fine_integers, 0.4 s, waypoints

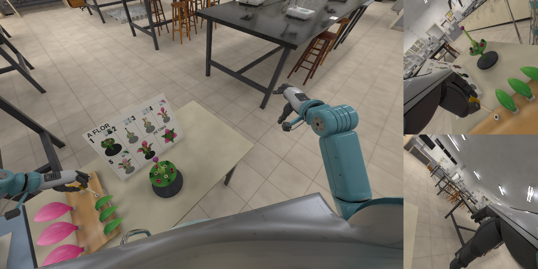R 442 -400 1146, 47 -9 -88, 87 -15 48, 96, tips 15 -12 123, 21 106 124, 4 106 125. L 390 418 927, 0 -3 -100, -43 90 -3, 8, tips 15 -32 124, 21 -56 126, 4 -55 125. Base. Head -13 53. Camera 94 -16 1538, 58 -14 -80, -23 -97 0
44208,-39961,114606,20862,17514,4340,9600,1504,-1202,12308,2121,10566,12424,405,10635,12532,38961,41757,92717,6880,-30614,535,837,1523,-3220,12425,2101,-5625,12586,397,-5490,12547,0,0,0,-2283,9318

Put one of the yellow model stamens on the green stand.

44224,-39976,114586,20867,17518,4339,9600,1500,-1198,12309,2123,10560,12426,403,10630,12534,37653,31659,97628,4851,-30366,754,0,1621,-4319,12131,2073,-4896,12331,397,-5188,12347,-5,5,1,-2283,9318
